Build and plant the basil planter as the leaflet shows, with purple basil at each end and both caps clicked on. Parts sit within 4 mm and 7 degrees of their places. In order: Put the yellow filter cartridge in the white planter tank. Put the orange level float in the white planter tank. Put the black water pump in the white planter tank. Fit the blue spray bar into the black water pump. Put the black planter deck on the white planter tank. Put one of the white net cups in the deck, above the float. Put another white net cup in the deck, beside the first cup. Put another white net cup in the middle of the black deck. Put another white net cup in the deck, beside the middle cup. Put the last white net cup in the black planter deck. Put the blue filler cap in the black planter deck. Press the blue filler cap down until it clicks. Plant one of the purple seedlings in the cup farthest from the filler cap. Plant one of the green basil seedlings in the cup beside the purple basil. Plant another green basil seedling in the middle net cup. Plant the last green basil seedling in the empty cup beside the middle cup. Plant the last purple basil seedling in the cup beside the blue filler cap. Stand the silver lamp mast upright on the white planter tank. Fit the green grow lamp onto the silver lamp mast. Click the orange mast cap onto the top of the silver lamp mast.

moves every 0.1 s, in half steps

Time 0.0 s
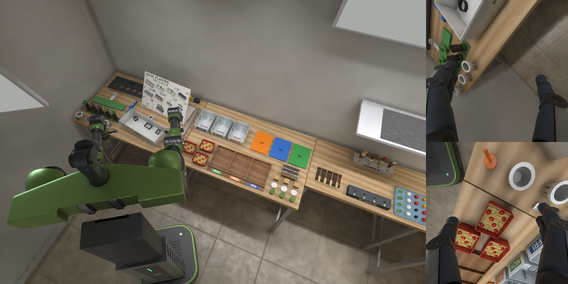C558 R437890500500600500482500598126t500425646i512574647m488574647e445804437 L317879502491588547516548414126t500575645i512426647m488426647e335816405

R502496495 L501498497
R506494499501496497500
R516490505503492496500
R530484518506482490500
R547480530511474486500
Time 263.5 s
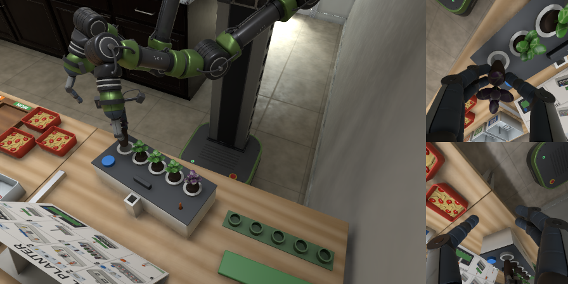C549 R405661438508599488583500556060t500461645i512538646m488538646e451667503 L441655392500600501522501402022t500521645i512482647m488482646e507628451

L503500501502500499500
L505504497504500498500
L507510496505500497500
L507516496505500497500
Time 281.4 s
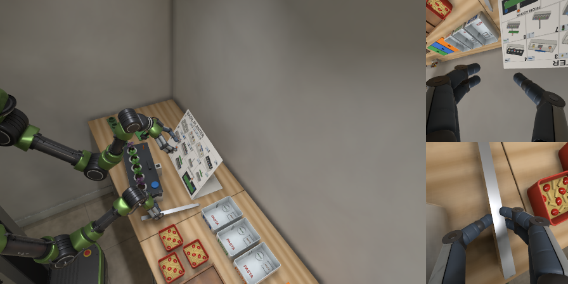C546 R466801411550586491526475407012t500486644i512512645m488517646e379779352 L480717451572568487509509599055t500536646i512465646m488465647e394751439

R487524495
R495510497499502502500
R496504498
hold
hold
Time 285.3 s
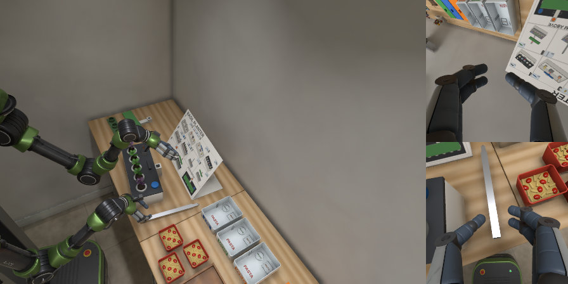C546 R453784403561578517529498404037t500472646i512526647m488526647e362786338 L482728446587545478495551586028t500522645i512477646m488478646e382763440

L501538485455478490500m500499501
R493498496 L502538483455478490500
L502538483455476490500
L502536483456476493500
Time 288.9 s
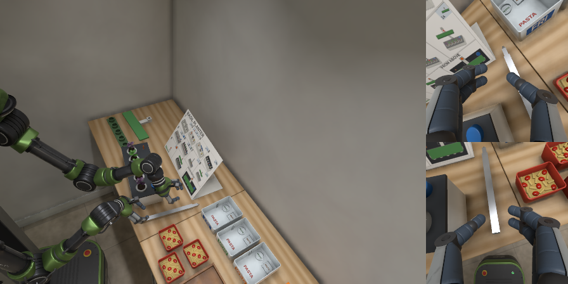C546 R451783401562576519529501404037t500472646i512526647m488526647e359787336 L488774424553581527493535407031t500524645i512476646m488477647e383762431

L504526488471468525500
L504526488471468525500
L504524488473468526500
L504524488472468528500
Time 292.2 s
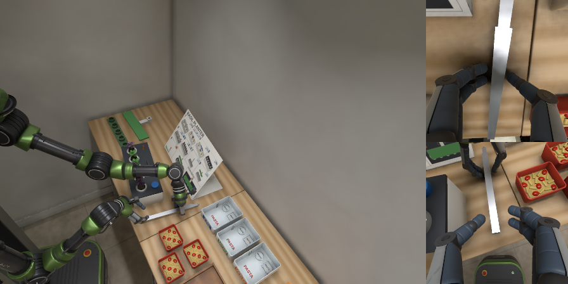C546 R451783401562576519529501404037t500472646i512526647m488526647e359787336 L491804421500600500537500407031t500524645i512476646m488477647e397746436

hold
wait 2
Lt500493500i500508500m500509500
Lt500489500i500511500m500512500
Lt500489500i500511500
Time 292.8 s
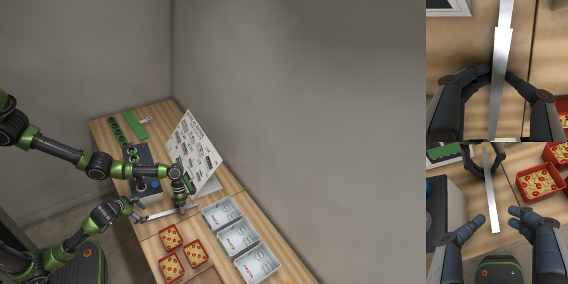C546 R451783401562576519529501404037t500472646i512526647m488526647e359787336 L491804421500600500537500407021t500519645i512481647m488482647e397746436

Lt500495498i500504499m500505498
Lt500486493i500510495m500512494
Lt500476486i500518491m500519490
Lt500475486i500519491m500520490
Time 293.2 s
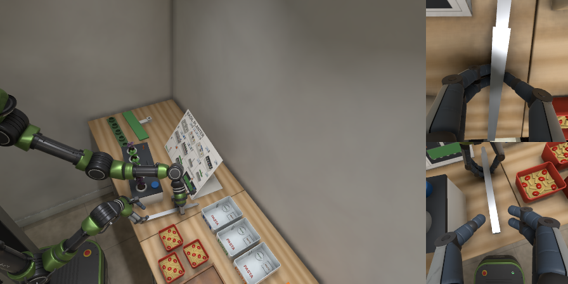C546 R451783401562576519529501404037t500472646i512526647m488526647e359787336 L491804421500600500537500407014t500516644i512484646m488485646e397746436

Lt500475487i500521491m500523490
hold
hold
hold
L500484500
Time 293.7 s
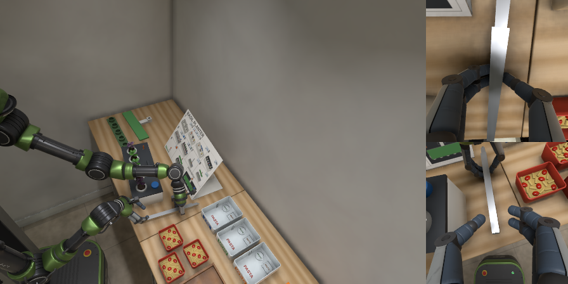C546 R451783401562576519529501404037t500472646i512526647m488526647e359787336 L491804421500600500537500407014t500515643i512484646m488484646e397746436

L504466500500500496500
L520446504501500485500
L535430507501498473500
L544414514502496462500
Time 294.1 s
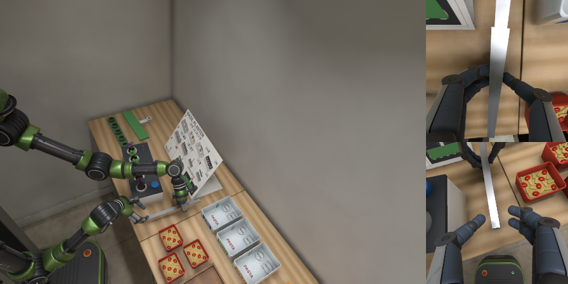C546 R451783401562576519529501404037t500472646i512526647m488526647e359787336 L495796421509600500537497407014t500515643i512484646m488484647e397747436

L548400521503496456500
L543390530505494453500
L535384537506494451500
L524380544507494452500t500477489m500524489
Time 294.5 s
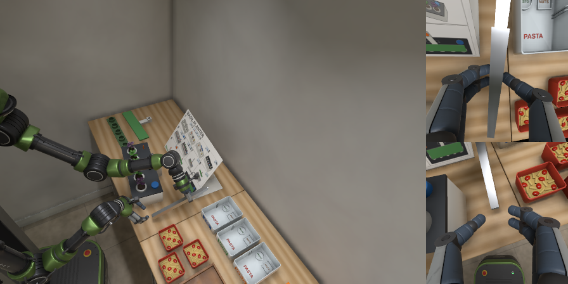C546 R451783401562576519529501404037t500472646i512526647m488526647e359787336 L503779426534594503538489408014t500515643i512484646m488484647e394751438

L513378552509494453500
L501376559511494454500
L490378567511492454500
L478380572513492455500
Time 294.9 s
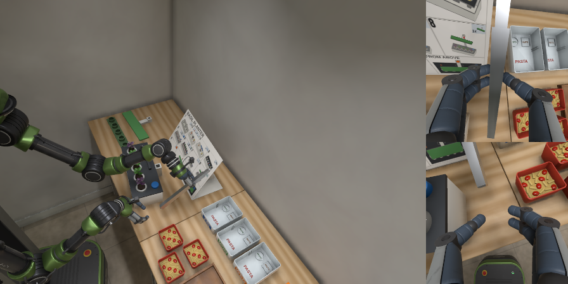C546 R451783401562576519529501404037t500472646i512526647m488526647e359787336 L504760435557582510538484409014t500515643i512484646m488484647e390756440

L467386580513492457500
L456392583515492458500
L447400587514492460500
L436410591516490461500
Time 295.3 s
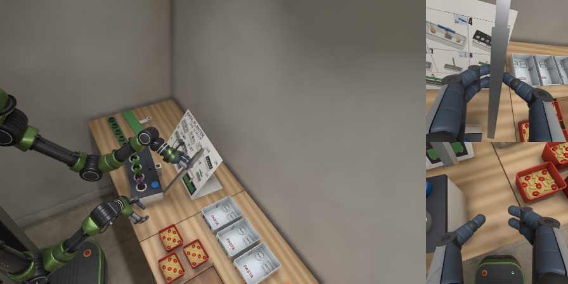C546 R451783401562576519529501404037t500472646i512526647m488526647e359787336 L498743449573566518538482409014t500515643i512484646m488484647e384761444

L427418595516490461500
L420428596518490462500
L413440597518490462500
L406456597519490465500
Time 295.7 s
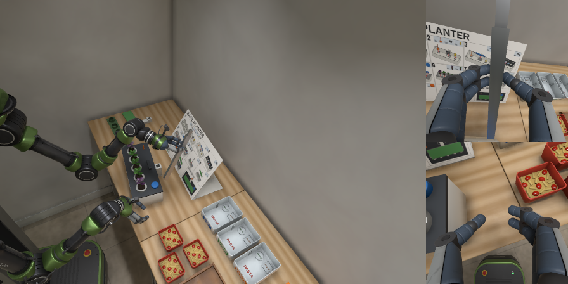C546 R451783401562576519529501404037t500472646i512526647m488526647e359787336 L486731465584547527539483410014t500515643i512484646m488484647e375768449

L400470594519488465500
L396494585519488465500
L396514572520488466500
R498498499501500498500 L416532548517490473500
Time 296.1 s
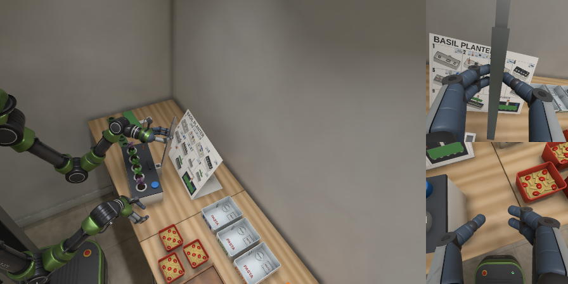C546 R451783402562576519529501404037t500472646i512526647m488526647e359787336 L471730478589527536542484410014t500515643i512484646m488484647e359777451

L440538525513492480500
L464530508507494488500
R499500497
Lt500477489i500522490m500524488
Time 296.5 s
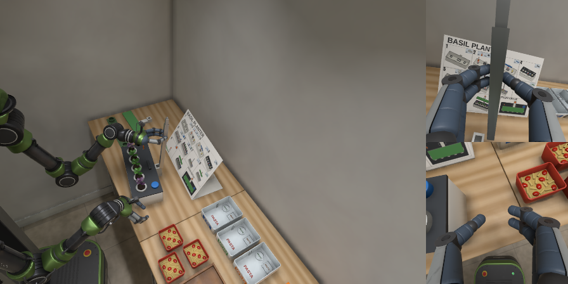C546 R451783401562576520529501404037t500472646i512526647m488526647e358787336 L465735481590519540543485411014t500515643i512484646m488484647e347782448

hold
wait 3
L499498497
L500498496
hold
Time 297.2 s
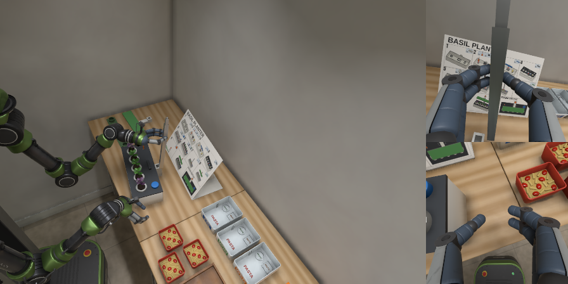C546 R451783401562576520529501404037t500472646i512526647m488526647e358787335 L465735481589519540543485411014t500515643i512484646m488485646e347783448

L500498496
hold
hold
hold
